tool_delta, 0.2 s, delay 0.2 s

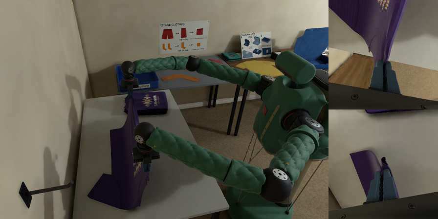R -225 793 1295, 0 100 0, 97 0 23, 4. L -78 792 677, 0 100 0, 97 0 23, 4. Base. Camera 1068, 0 57 82, 100 0 0

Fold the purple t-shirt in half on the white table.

R500503502501500500498 L500503501500500500497
